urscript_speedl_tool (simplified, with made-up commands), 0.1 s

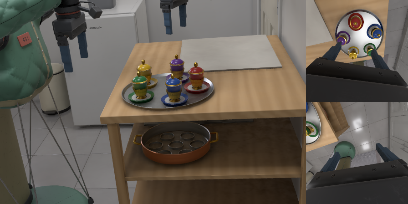R -242 352 1138, 0 100 0, -20 0 -98, 110. L 45 361 1446, 0 100 0, -52 0 -86, 90. Base. Camera 594, -4 40 92, 100 9 0

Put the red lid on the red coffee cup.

halt
